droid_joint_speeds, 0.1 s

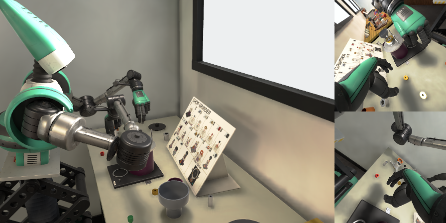R joints 80 35 -78 130 77 -64 1, 298 64 138, 0 -1 -100, -3 100 -1, 30, tips 15 24 124, 24 69 126, 7 69 126, -10 40 66, -21 39 60. L joints 47 38 -21 108 86 -100 -43, 457 150 169, 0 -1 -100, -1 100 -1, 55, tips 15 -12 124, 24 -82 126, 6 -81 125, -10 -40 66, -22 -39 60. Torso joints 207. Base. Camera 153 -1034 651, 34 88 -35, 93 -37 -2

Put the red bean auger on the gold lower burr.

[-0.18, -0.56, -0.41, -0.19, -0.82, 0.07, 0.65, 0.69, 0.000, 0.000, 0.000, 0.000, 0.000, 0.000, 0.000, 0.000, 0.000, 0.000, 0.000, 0.000, 0.000, 0.000, 0.000, 0.00, 0.00, 0.00, 0.00, 0.00, 0.00, 0.00, 0.43, 0.000, 0.000, 0.000, 0.000, 0.000, 0.000, 0.000, 0.000, 0.000, 0.000, 0.000, 0.000, 0.000, 0.000, 0.000, 0.000, 0.000, 0.000, 0.00]
